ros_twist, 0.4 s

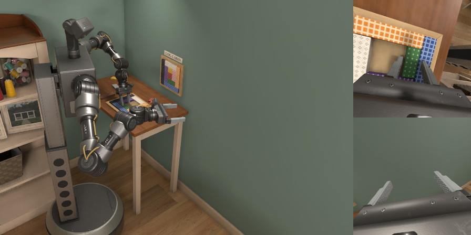R 469 -483 423, 100 -5 -7, -5 -100 -3, 110. L 392 287 50, 2 -35 -94, -94 -34 10, 48. Base. Camera -68 -1647 1224, 35 76 -54, 93 -37 7

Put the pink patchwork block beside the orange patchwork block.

right_twist: {linear: {x: 0.000, y: 0.000, z: 0.000}, angular: {x: 0.00, y: 0.00, z: 0.00}}
right_gripper: {position: 0.110}
left_twist: {linear: {x: 0.046, y: 0.208, z: 0.045}, angular: {x: -0.05, y: -0.08, z: 0.62}}
left_gripper: {position: 0.063}
cmd_vel: {linear: {x: 0.000, y: 0.000}, angular: {z: 0.000}}
